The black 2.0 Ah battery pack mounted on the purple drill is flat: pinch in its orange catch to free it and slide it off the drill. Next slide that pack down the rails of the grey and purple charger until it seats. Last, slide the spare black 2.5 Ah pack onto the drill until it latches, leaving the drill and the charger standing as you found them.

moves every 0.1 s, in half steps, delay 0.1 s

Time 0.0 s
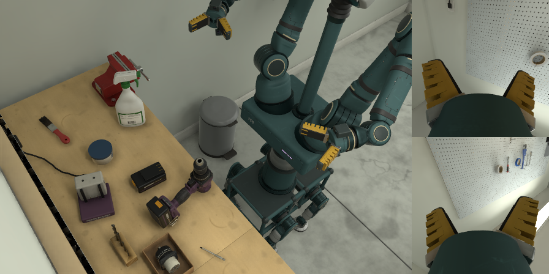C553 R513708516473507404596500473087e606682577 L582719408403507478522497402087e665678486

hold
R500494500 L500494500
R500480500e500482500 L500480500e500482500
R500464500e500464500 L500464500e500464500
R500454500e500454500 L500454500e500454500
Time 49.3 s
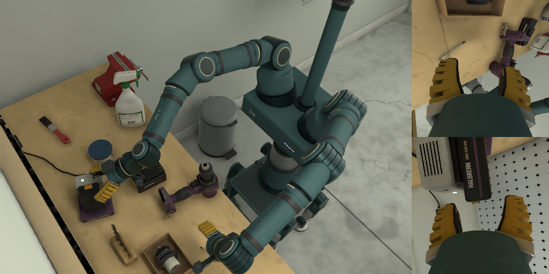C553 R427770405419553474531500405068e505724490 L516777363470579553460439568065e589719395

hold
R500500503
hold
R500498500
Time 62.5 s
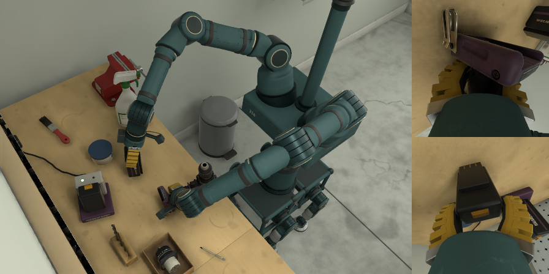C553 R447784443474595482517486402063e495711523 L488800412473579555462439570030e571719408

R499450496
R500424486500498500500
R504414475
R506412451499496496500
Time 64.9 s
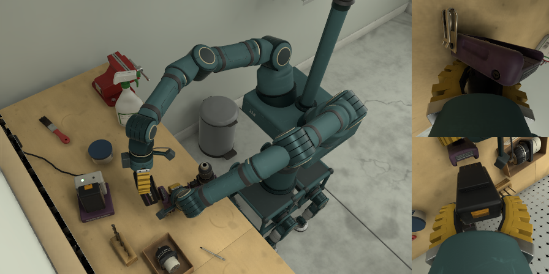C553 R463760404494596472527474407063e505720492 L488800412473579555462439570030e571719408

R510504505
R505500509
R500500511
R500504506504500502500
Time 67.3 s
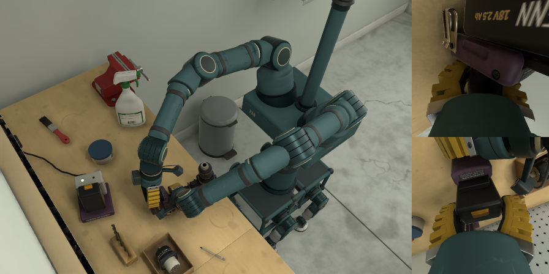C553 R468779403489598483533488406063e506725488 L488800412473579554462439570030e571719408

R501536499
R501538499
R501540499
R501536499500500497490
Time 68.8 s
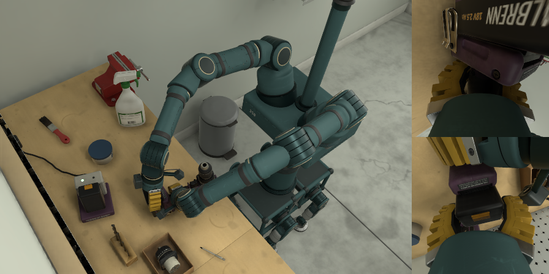C553 R468784403488598482533487407064e505726488 L488800412473579554462439570030e571720408

R501540499
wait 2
R500536500
R500534500
R499526499
R499518499
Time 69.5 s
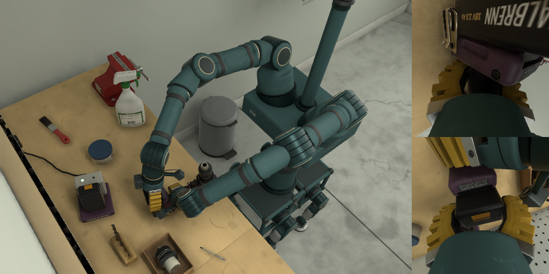C553 R468784403488598482533487407064e505726489 L488800412473579554462439570030e571720408

R499512499
R496506498
R496504498
hold
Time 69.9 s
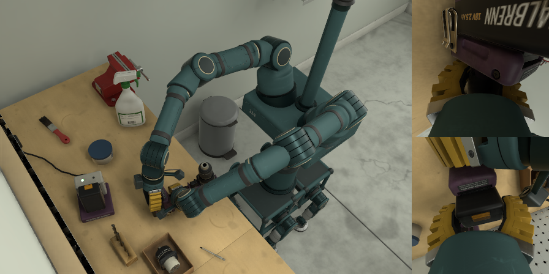C553 R468784403489598482533487407064e505726489 L488800412473579554462439570030e571719408

hold
R496496498
R496488498500500500500
R496480498
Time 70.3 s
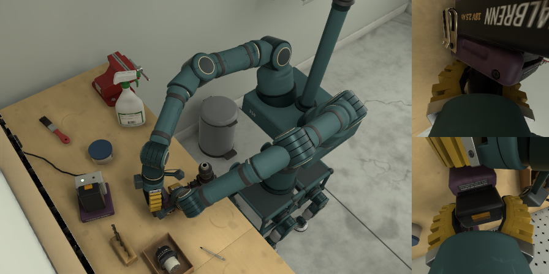C553 R469784403489598482534487407064e505726489 L488800412473579555462439570030e571719408

R494476500
R494476500
R497482500501500501460
R497482500500502500490
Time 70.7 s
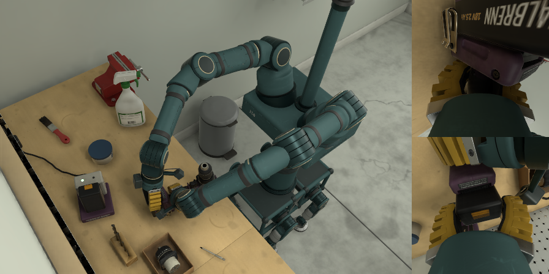C553 R468782403489598482534487407064e505725489 L488800412473579555463439570029e571719408

R497486500500502500460
R497486500500502500490
R497486500500500500490
R497486500500500500490
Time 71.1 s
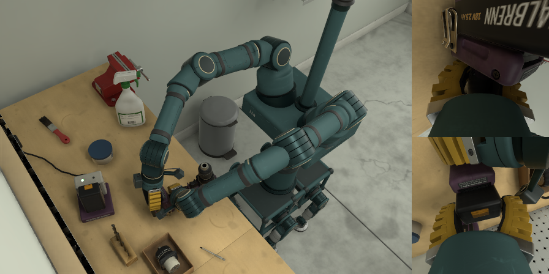C553 R468782403488598482534487407063e505725489 L488800412473579555463439570029e571719408

hold
hold
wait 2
R497492500 L501506499
R499500501500502500520 L500502500
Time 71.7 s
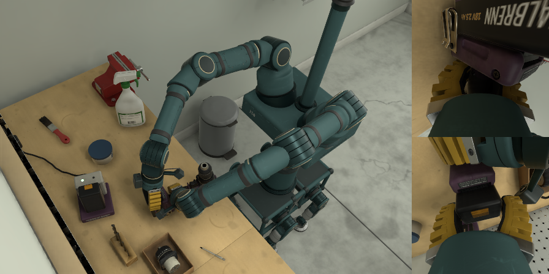C553 R468782403488598482534487407063e505725489 L488800412473579555463439570029e571719408

L500500500
R500500500
hold
hold
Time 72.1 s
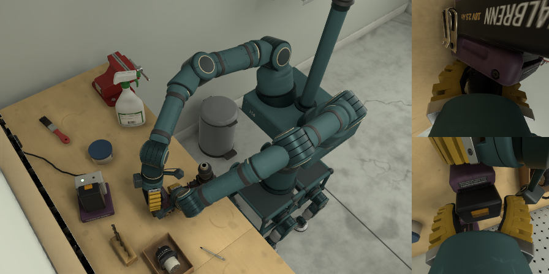C553 R468782403488598482534487407078e505725489 L488800412473580554463439570029e571719408

R500502500
R500498500
R503476506
R505450511e497474517
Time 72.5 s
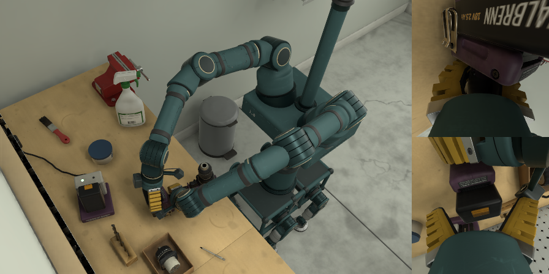C553 R468781403488598482534487407087e505725489 L488800412473580554463439570029e571719408

R500434530e490462536
R490434548 L500500500
R479442569 L500490500
R472450581 L500480500501498501500
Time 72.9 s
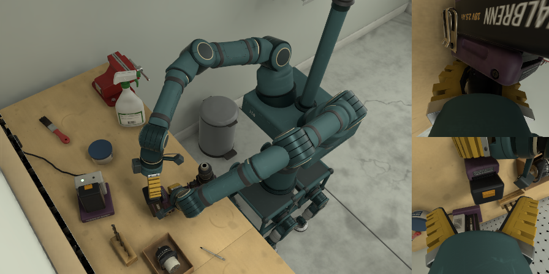C553 R467769410488598482534487407087e504717496 L488800412473579554463439570029e571719408

R467460591 L500478497501488501500
R466466595 L500482494500478500500
R467472594 L502486490501472499500
R469478581 L503490489501472499500
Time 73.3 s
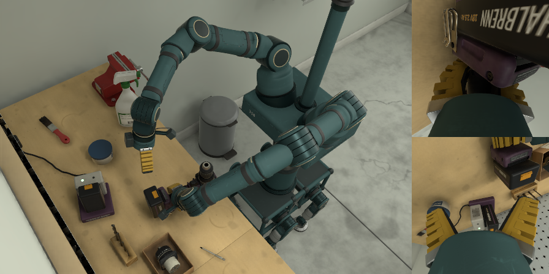C553 R460761429488598482534487407087e500708512 L488798411467579551456439566029e573716407

R483488546 L505486487501472499500
R495496518 L505486487501472499500
R501500501 L505488487501472499500
R500500500 L505494490501476499500
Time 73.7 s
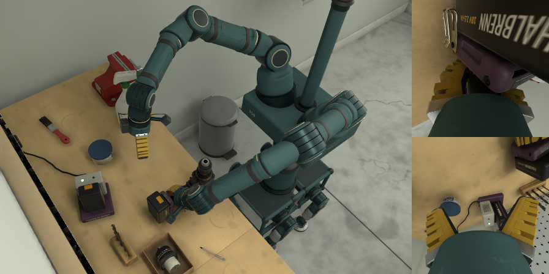C553 R457758437488598482534487407087e500704521 L488797409457579544444438555029e577712407

L503502494501484499500
L501510499
L501512501
L503510500
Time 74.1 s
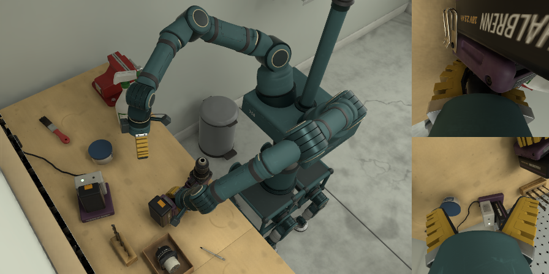C553 R457758437488598482534487407087e500704521 L488798408454579541438439548029e577711407

hold
L504502499
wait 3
R501498501
R503496503
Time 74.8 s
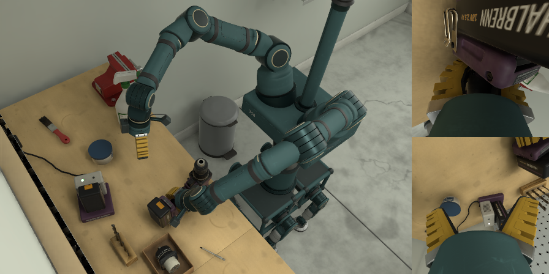C553 R457759437488598482534487407087e500704521 L488799408454579541438438548029e577711407

hold
hold
hold
L500500500490502495500
L497506503483502491518
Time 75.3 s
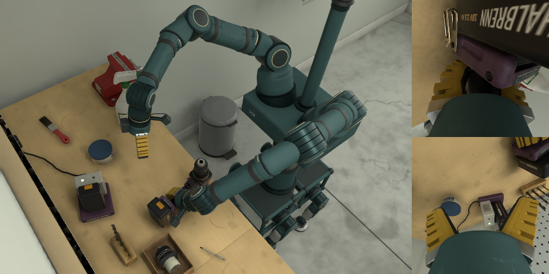C553 R457758437488598482534487407087e500703522 L488799408454579541438438548029e577711407

R501498501 L496502504486502494500
L499498501493502498528
R501500499 L503488497497500503500
L510478493497500503530
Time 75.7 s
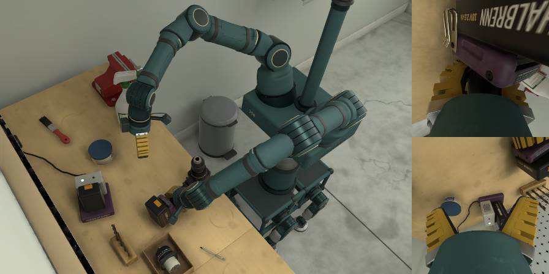C553 R457758437488598482534487407087e500703522 L488799408459584536434445552033e574710411

L519466488
L525452480
L532436470
L538428467
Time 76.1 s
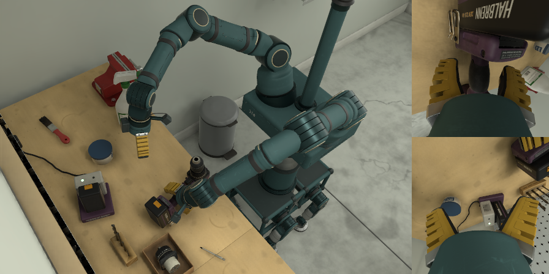C553 R457758437488598482534487407087e500703522 L492790405458584535435445553065e580702411

L539424469
L536430471
L522458482
L507486493
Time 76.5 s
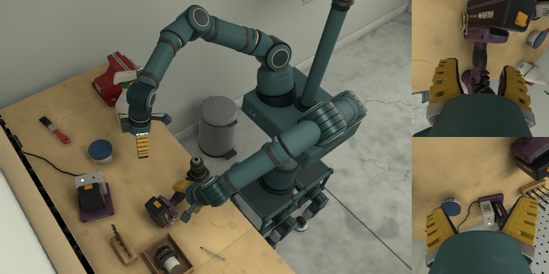C553 R458758437488598482534487407087e500703522 L499777400458584535435445553065e587695411

hold
L497500500
hold
hold
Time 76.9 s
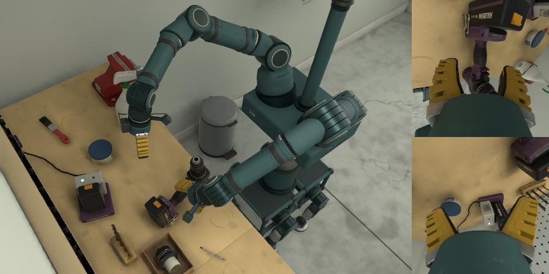C553 R457758437488598482534487407087e500703522 L500775399458584535435445553065e588694411

hold
hold
hold
hold
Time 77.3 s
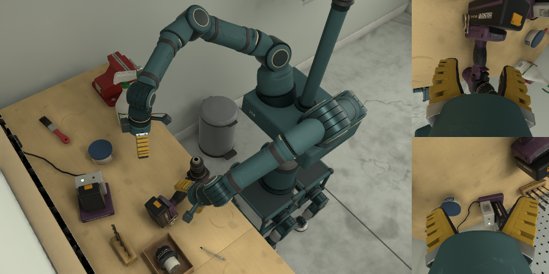C553 R458758437488598482534487407087e500703522 L499775399458584535435445553065e588694411

hold
hold
hold
hold
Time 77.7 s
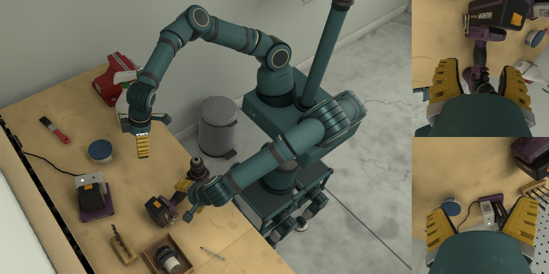C553 R458758437488598482534487407087e500703522 L499775399458584535435445553065e588694411

done
